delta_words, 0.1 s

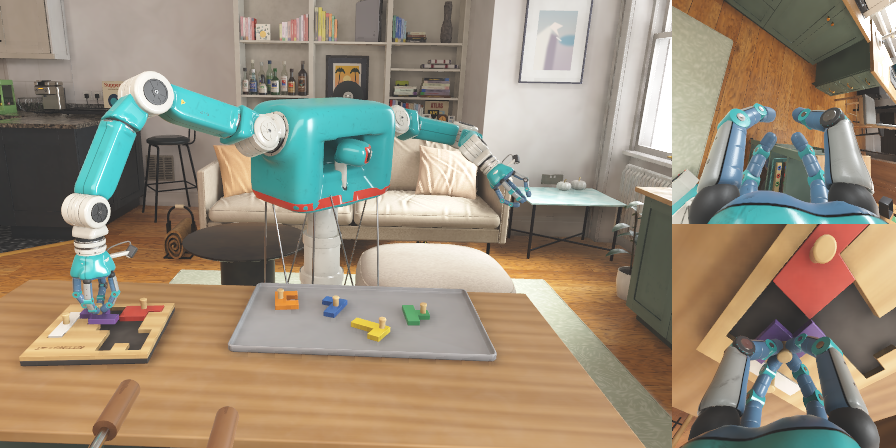R -501 487 1037, 0 100 0, 6 0 -100, 7, tips 0 -11 121, 12 0 120, 0 10 120, -9 0 120. L 573 355 1570, 64 65 -41, 61 -76 -23, 30, tips 0 22 123, 22 0 123, 0 -21 123, -21 0 123. Base. Camera 533, 0 27 96, 100 -2 0

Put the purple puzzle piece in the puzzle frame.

R left 1 down 4 near 1 tipaway 0 close 7t500512492i482497489m502485491r516497490 L right 0 tipaway 0i500500500m500500500r500500500 B500500500
